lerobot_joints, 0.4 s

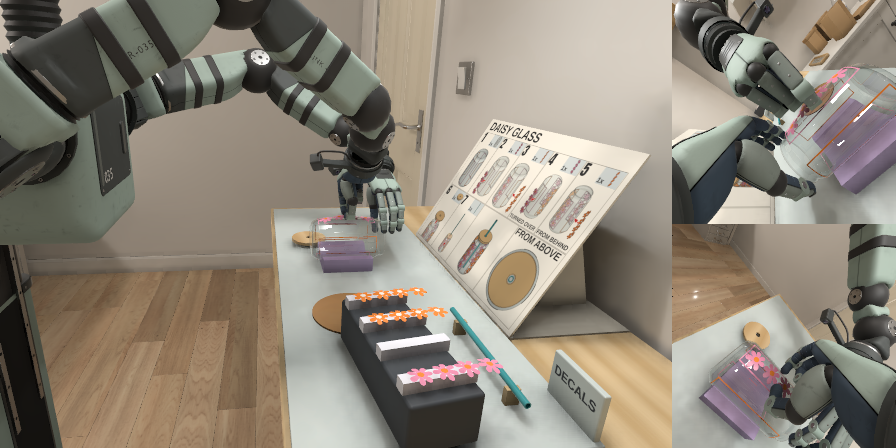R joints 129 -14 14 81 -38 -28 -47, 493 88 98, -1 1 -100, 0 100 1, 10, tips 14 23 91, 15 53 92, 6 37 54, -9 36 48. L joints 110 28 33 73 -24 -49 -82, 561 95 75, 0 -33 -94, -2 94 -33, 65, tips 13 0 105, 18 -78 105, 3 -78 105, -10 -79 102. Torso joints 699. Base. Camera 342 -687 356, 16 93 -32, 99 -16 3
{"right_j1.pos": 129.3, "right_j2.pos": -13.7, "right_j3.pos": 14.3, "right_j4.pos": 80.6, "right_j5.pos": -37.7, "right_j6.pos": -27.8, "right_j7.pos": -46.6, "right_grip.pos": 12, "right_thumb_x.pos": 14.0, "right_thumb_y.pos": 23.0, "right_thumb_z.pos": 91.0, "right_index_x.pos": 15.0, "right_index_y.pos": 53.1, "right_index_z.pos": 91.9, "right_middle_x.pos": 5.8, "right_middle_y.pos": 37.3, "right_middle_z.pos": 54.2, "right_ring_x.pos": -8.6, "right_ring_y.pos": 35.6, "right_ring_z.pos": 48.0, "left_j1.pos": 109.8, "left_j2.pos": 28.3, "left_j3.pos": 32.6, "left_j4.pos": 73.1, "left_j5.pos": -23.7, "left_j6.pos": -49.1, "left_j7.pos": -82.2, "left_grip.pos": 81, "left_thumb_x.pos": 12.9, "left_thumb_y.pos": -0.3, "left_thumb_z.pos": 104.5, "left_index_x.pos": 17.6, "left_index_y.pos": -78.0, "left_index_z.pos": 105.4, "left_middle_x.pos": 3.4, "left_middle_y.pos": -78.4, "left_middle_z.pos": 105.2, "left_ring_x.pos": -10.5, "left_ring_y.pos": -78.7, "left_ring_z.pos": 102.1, "t1.pos": 699.0, "forward.pos": 0.0, "left.pos": 0.0, "turn_left.pos": 0.0}

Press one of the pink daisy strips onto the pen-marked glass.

{"right_j1.pos": 129.0, "right_j2.pos": -13.8, "right_j3.pos": 14.3, "right_j4.pos": 80.3, "right_j5.pos": -37.6, "right_j6.pos": -27.8, "right_j7.pos": -46.6, "right_grip.pos": 0, "right_thumb_x.pos": 13.9, "right_thumb_y.pos": 25.4, "right_thumb_z.pos": 89.3, "right_index_x.pos": 15.9, "right_index_y.pos": 47.5, "right_index_z.pos": 89.3, "right_middle_x.pos": 5.8, "right_middle_y.pos": 37.3, "right_middle_z.pos": 54.1, "right_ring_x.pos": -8.6, "right_ring_y.pos": 35.6, "right_ring_z.pos": 47.9, "left_j1.pos": 116.7, "left_j2.pos": 19.8, "left_j3.pos": 25.6, "left_j4.pos": 77.2, "left_j5.pos": -15.7, "left_j6.pos": -43.5, "left_j7.pos": -81.2, "left_grip.pos": 56, "left_thumb_x.pos": 13.6, "left_thumb_y.pos": -16.8, "left_thumb_z.pos": 104.4, "left_index_x.pos": 17.7, "left_index_y.pos": -68.0, "left_index_z.pos": 105.8, "left_middle_x.pos": 3.5, "left_middle_y.pos": -72.5, "left_middle_z.pos": 105.2, "left_ring_x.pos": -10.4, "left_ring_y.pos": -71.7, "left_ring_z.pos": 102.1, "t1.pos": 698.9, "forward.pos": 0.0, "left.pos": 0.1, "turn_left.pos": 0.0}
